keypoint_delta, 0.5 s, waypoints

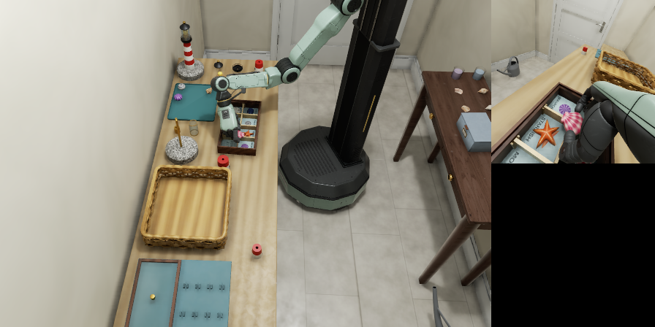R -38 1483 1340, 29 96 3, -2 4 -100, 27, tips 22 24 129, 22 88 131, 8 54 76, -14 52 68. Base. Camera 1522, 0 79 62, 100 0 0

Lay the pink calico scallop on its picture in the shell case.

R500500500500500505500500495t499496503i499503503m500499504r500498504 B500500500
